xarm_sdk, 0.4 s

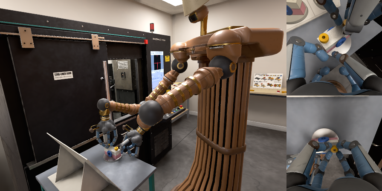R 705 -78 944, 0 0 -100, -15 -99 0, 27, tips 0 -24 179, 24 0 179, 0 23 180, -22 0 180. L 614 -42 887, 71 1 -70, 51 -70 51, 15, tips 0 0 179, 34 0 132, 0 -34 132, -34 0 132. Base. Camera 665 937 1492, -22 -95 -22, -97 23 -5
right.set_servo_cartesian([704.5, -78.2, 943.6, -179.9, -0.2, -8.7])
right.set_gripper_position(117)
right.move_thumb(0.0, -23.6, 179.0)
right.move_index(24.0, -0.1, 178.7)
right.move_middle(-0.2, 22.9, 179.5)
right.move_ring(-22.3, -0.2, 179.5)
left.set_servo_cartesian([614.1, -41.6, 886.6, 144.0, -30.0, 56.1])
left.set_gripper_position(64)
left.move_thumb(0.0, 0.3, 178.8)
left.move_index(34.3, 0.0, 132.0)
left.move_middle(-0.2, -34.1, 132.2)
left.move_ring(-34.4, 0.1, 132.2)
base.move(0.0, 0.0, 0.0)

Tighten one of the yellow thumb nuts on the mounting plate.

right.set_servo_cartesian([706.1, -78.4, 944.4, -180.0, -0.2, 31.1])
right.set_gripper_position(168)
right.move_thumb(0.0, -28.2, 178.9)
right.move_index(28.2, -0.1, 178.7)
right.move_middle(-0.2, 28.7, 179.1)
right.move_ring(-28.1, -0.2, 179.0)
left.set_servo_cartesian([613.3, -41.0, 882.2, 144.6, -29.9, 55.8])
left.set_gripper_position(50)
left.move_thumb(0.0, -4.0, 176.6)
left.move_index(33.9, -0.1, 132.3)
left.move_middle(-0.2, -34.2, 132.1)
left.move_ring(-34.1, -0.1, 132.5)
